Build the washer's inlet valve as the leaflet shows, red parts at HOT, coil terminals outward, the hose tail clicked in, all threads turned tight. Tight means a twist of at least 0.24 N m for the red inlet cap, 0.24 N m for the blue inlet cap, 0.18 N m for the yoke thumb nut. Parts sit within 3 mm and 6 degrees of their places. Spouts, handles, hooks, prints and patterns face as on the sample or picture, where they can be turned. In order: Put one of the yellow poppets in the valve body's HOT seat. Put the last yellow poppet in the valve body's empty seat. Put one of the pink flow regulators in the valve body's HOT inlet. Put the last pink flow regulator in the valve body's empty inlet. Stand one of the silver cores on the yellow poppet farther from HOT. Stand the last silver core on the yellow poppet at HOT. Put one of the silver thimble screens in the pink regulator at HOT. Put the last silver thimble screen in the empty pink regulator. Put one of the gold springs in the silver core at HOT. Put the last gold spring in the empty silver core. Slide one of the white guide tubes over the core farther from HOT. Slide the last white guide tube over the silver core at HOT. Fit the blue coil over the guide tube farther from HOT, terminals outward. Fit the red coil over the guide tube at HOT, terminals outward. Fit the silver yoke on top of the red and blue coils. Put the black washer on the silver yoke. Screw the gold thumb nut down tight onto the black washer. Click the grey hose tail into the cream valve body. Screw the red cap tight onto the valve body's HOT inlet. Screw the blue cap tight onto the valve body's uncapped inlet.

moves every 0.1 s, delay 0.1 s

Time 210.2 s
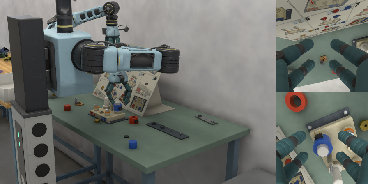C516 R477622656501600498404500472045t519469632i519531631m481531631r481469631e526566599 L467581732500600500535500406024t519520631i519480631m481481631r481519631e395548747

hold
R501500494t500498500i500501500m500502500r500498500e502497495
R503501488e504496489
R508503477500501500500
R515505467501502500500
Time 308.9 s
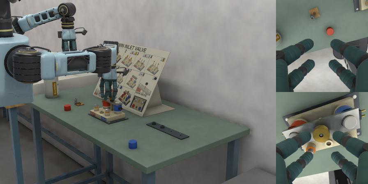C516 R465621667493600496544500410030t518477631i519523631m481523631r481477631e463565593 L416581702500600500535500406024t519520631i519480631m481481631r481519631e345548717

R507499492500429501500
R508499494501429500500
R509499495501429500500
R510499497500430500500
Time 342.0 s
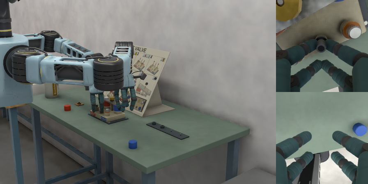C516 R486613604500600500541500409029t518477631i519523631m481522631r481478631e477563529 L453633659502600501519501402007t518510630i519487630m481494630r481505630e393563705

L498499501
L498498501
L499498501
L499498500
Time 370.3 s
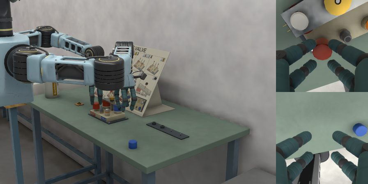C516 R486613605500600500541500409029t518477631i519523631m481522631r481478631e477562529 L450627669500600500528500404017t518517631i519484631m481484631r481517631e386557709

L499499500500429500500
L499500500500429500500
L499499500500429500500
L499500500500430500500
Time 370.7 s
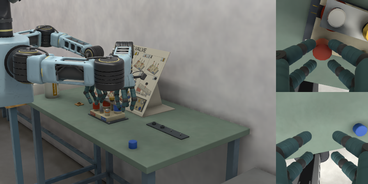C516 R486613605500600500541500409029t518477631i519523631m481522631r481478631e477563529 L450627670500600500587500451017t518517631i519483631m481484631r481517631e386557709

L499499500500430500500
L499500499500430500500
L499500499500429500500e503497498
L499500499500429500500
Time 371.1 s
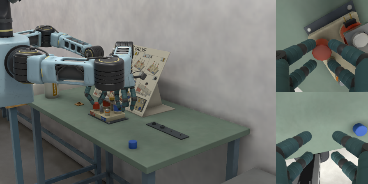C516 R486613605500600500541500409029t518477631i519523631m481522631r481478631e477563529 L450627670500600500599500516017t518517631i519483631m481484631r481517631e386557709

L499499500500429500500
L499499500500430500500
L499499500500430500500
L499499500500430500500
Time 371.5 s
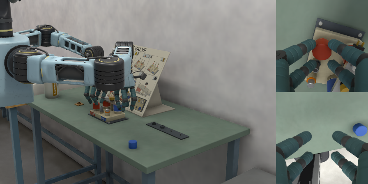C516 R486613605500600500541500409029t518477631i519523631m481522631r481478631e477563529 L450627669500600500559500581017t518517631i519483631m481484631r481517631e386556709

L499500500500429500500
L499500500500431500500e501496499
L499503500500440500500
L499506500500452500500
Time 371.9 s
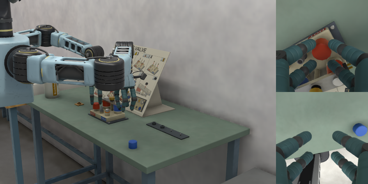C516 R486613605500600500541500409029t518477631i519523631m481522631r481478631e477563529 L450627670500600500486500599017t518517631i519483631m481484631r481517631e386556709

L499506500500469500500
hold
hold
hold
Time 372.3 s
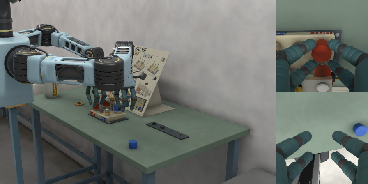C516 R486613605500600500541500409029t518477631i519523631m481522631r481478631e477563529 L450629670499600500439500579017t518517631i519483631m481484631r481517631e387556708

hold
hold
L499500500t500495500i500504500m500504500r500496500
L499501500
Lr500496500
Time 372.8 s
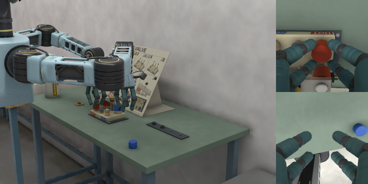C516 R486613605500600500541500409029t518477631i519523631m481522631r481478631e477563529 L450629670500600500438500578014t518515631i519485631m481485631r481516631e387556708

L499500500500502500500t500501500i500499500m500504500r500495500
L499500500500511500500m500504500
L499500500500523500500m500505500r500498500
L499500500500540500500m500505500r500501500
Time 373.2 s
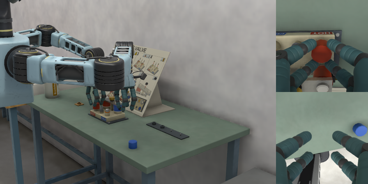C516 R486613605500600500541500409029t518477631i519523631m481522631r481478631e477563529 L450629670500600500443500582015t518515631i519484631m481487631r481513631e387556708

L498500500500554500500m500506500
L498500500500563500500m500506499
L498501500500568500500m500507499
L498501500500570500500t500497499i500505499m500507497r500494498e500499500
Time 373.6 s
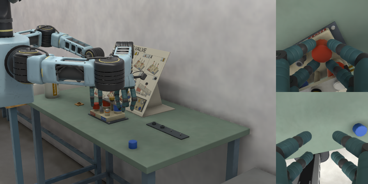C516 R486613604500600500541500409029t518477631i519523631m481522631r481478631e477563529 L450629669500600500496500600015t519515631i519484631m481489632r481514632e387557709

L498500500500570500500t500492497i500512496m500513494r500487495
L498500501500570500500t500488495i500518492m500518490r500481491
L498500501500571500500m500518490r500483492
L498500501500571500500r500485493
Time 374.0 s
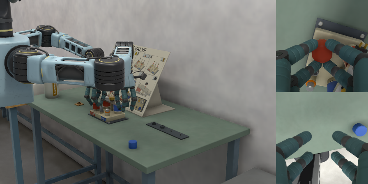C516 R486613604500600500541500409029t518477631i519523631m481522631r481478631e477563529 L450629669500600500567500575009t519512630i519487630m481492631r481509630e387557709

L498499501500571500500r500485493
L498499501500570500500
L498499502500570500500
L499499502500570500500e500499500
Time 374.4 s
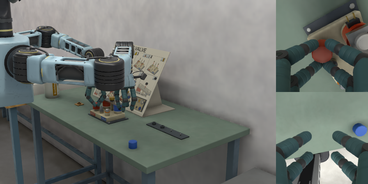C516 R486613604500600500541500409029t518477631i519523631m481522631r481478631e477563529 L450629669500600500600500507008t520511630i519487630m481493630r481509630e387558709

L499499502500571499500
L499499502500571499500
L499499502500571499500
L500499501500570500500
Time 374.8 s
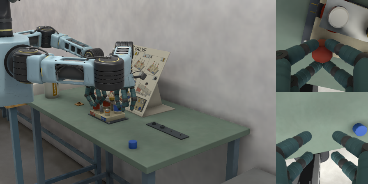C516 R486613604500600500541500409029t518477631i519523631m481522631r481478631e477563529 L450629669500600500576500435008t520512630i519488630m481493630r481509630e386558709

L500499501500570500500
L500499501500570500500e500499500
L500499501500571500500
L500499500500571500500
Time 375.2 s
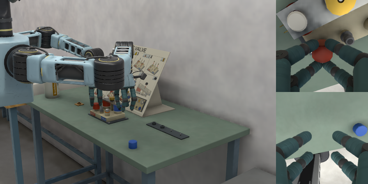C516 R486613605500600500541500409029t518477631i519523631m481522631r481478631e477563529 L450629669500600500510500400008t520512630i519488630m481493630r481509630e386558709

L500499500500571500500
L500499500500571500500
L500499500500570500500
L499499500500570500500e500500500
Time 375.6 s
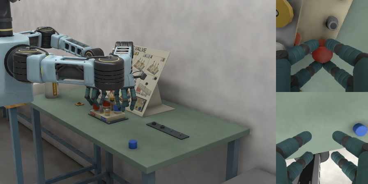C516 R486613605500600500541500409029t518477631i519523631m481522631r481478631e477562529 L450630670500600500437500422008t520512630i519488630m481493630r481509630e386558709

L499499499500570500500
L499499499500571500500
L499499499500569500500
L499499499500560500500
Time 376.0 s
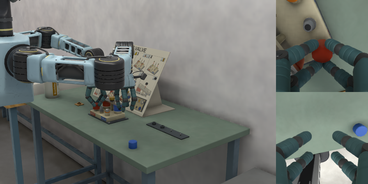C516 R486613605500600500541500409029t518477631i519523631m481522631r481478631e477562529 L450630670500600500401500488008t520511630i519487630m481493630r481509630e386558709

L499499499500548500500
L498499499500531500500
hold
hold
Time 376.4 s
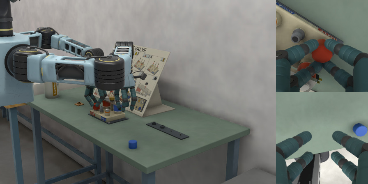C516 R486613605500600500541500409029t518477631i519523631m481522631r481478631e477562529 L450630670500600500406500534008t520511630i519487630m481494630r481509630e386559709

hold
L498499499
hold
Lt499494498i500512495m500512495r500489495
L498498499t500498499i500504498m500504498r500496498
Lt500501500i500499500m500499500r500501500
L498496499t500503500i500497500m500497500r500503500
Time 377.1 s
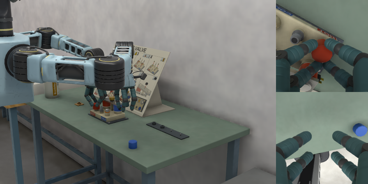C516 R486613605500600500541500409029t518477631i519523631m481522631r481478631e477562529 L450630670500600500408500540010t520511630i519486630m481493630r481510630e386559709

L498495499500498500500
L498494499500489500500e501494499
L498493499500477500500m500500499
L499494499500460500500i500501500
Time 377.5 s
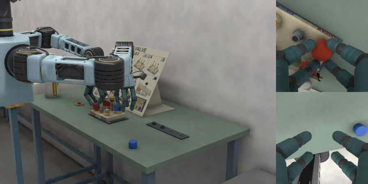C516 R486613605500600500541500409029t518477631i519523631m481522631r481478631e476562529 L450628670500600500406500535015t520514630i519483630m481490631r481512630e386558709

L499496499500446500500i500503500
L500498500500437500500t499501500i500502500m500495500r500503500
L499500500500432500500t499502501i500500501m500494501r500504501
L499500500500431500500t499502501m500494501r500504501
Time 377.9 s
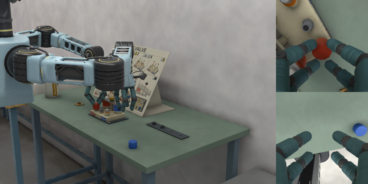C516 R486613605500600500541500409029t518477631i519523631m481522631r481478631e477563529 L450627670500600500402500479013t520514630i519485630m481488630r481513630e386557709

L499500500500430500500t499502501e500498500
L499499500500430500500i500499500
L499500500500432499500r500501500
L499503500500441499500m500499500
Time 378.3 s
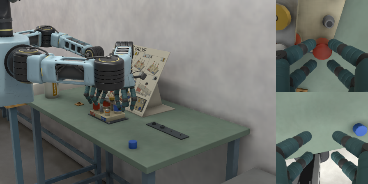C516 R486613605500600500541500409029t518477631i519523631m481522631r481478631e477563529 L450627670500600500444500417017t519516631i519484631m481484631r481516631e386557709

L499506500500453500500
L499506500500469500500
hold
hold
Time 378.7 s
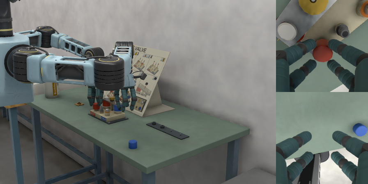C516 R486613605500600500541500409029t518477631i519523631m481522631r481478631e477563529 L450629670500600500491500400017t519516631i519483631m481483631r481516631e386558709

hold
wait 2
Lt500496500i500504500m500505500r500496500
L499501500
Lt500496500r500496500
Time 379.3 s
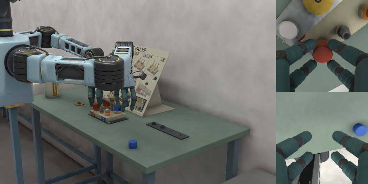C516 R486613605500600500541500409029t518477631i519523631m481522631r481478631e477563529 L450629670500600500494500400015t519515631i519485631m481485631r481515631e386558709

Lt500501500i500504500m500505500r500501500
Lt500499500i500501500m500502500r500499500
Lt500495498i500507497m500508497r500492497
Lt500489496i500513495m500513494r500484494
Lt500487495i500516493m500517492r500481492
Lt500489495r500483492
L499499500500501500500i500514493
L499499500500508500500t499492496m500514493
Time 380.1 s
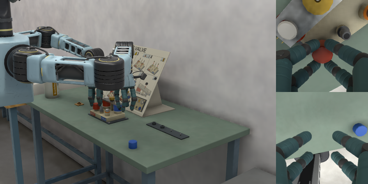C516 R486613605500600500541500409029t518477631i519523631m481522631r481478631e477563529 L450630670500600500494500400006t519511630i519489630m481490630r481511630e386558709

L499499500500517500500i500515493r500485493
L499499500500529500500t499492497
L499499500500538500500e501497499
L499499500500538500500
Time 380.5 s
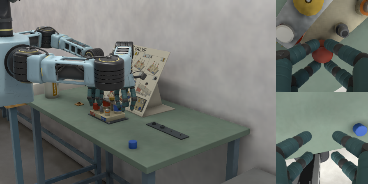C516 R486613605500600500541500409029t518477631i519523631m481522631r481478631e477563529 L450630670500600500484500401005t519510629i519489630m481491630r481511630e386558709

L499499499500533500500
L499499499500522500500
L499500499t498493497i500516493m500511495r500484493
hold
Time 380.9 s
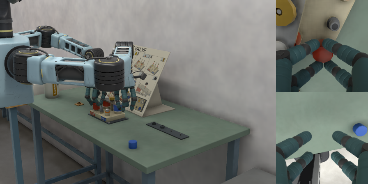C516 R486613605500600500541500409029t518477631i519523631m481522631r481478631e477563529 L450629670500600500446500416003t520508629i519489630m481494628r481511630e386557709

hold
hold
hold
L499501499500507500500t498494498i500519491m500512494r500483492
